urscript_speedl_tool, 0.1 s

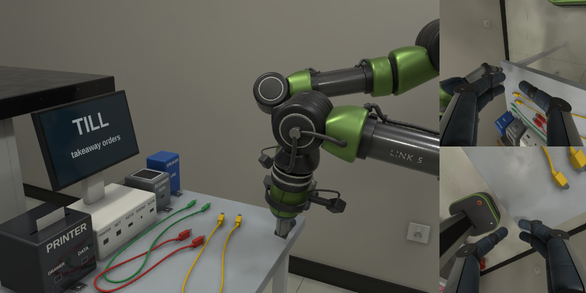R 157 387 787, 4 100 4, -57 -1 82, 17, tips 0 -17 144, 12 18 146, -12 18 146. L 137 348 671, 23 68 70, -45 71 -54, 22, tips 0 19 144, 12 -20 146, -12 -20 146. Base. Camera 461, 0 31 95, 100 0 0

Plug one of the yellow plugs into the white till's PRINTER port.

speedl(in_tool([-0.003, 0.000, -0.003, 0.00, 0.00, 0.00]), a=5) # right
rq_move(223) # right
set_thumb([0.000, 0.000, 0.000]) # right
set_index([0.000, 0.000, 0.000]) # right
set_middle([0.000, 0.000, 0.000]) # right
speedl(in_tool([0.000, 0.000, 0.000, 0.00, 0.00, 0.00]), a=5) # left
rq_move(212) # left
set_thumb([0.000, 0.007, 0.011]) # left
set_index([0.000, 0.000, 0.000]) # left
set_middle([0.000, 0.000, 0.000]) # left
set_base([0.000, 0.000, 0.00])
